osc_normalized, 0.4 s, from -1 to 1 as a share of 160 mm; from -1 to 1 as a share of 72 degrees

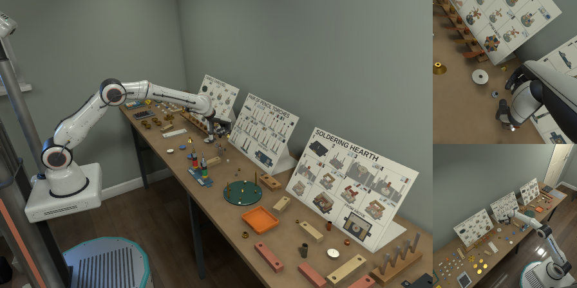R 821 142 48, -1 -6 -100, 80 60 -5, 18, tips 24 39 155, 24 95 156, 9 62 106, -14 57 94, -30 56 85. Base. Camera 410 -1286 827, 24 85 -48, 95 -30 -7

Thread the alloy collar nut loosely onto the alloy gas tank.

[0.011, 0.039, -0.067, 0.071, 0.012, -0.027, 0.74, 0.000, 0.000, 0.000, 0.000, 0.000, 0.000, 0.000, 0.000, 0.000, 0.000, 0.000, 0.000, 0.000, 0.000, 0.000, 0.000, 0.000, 0.000]
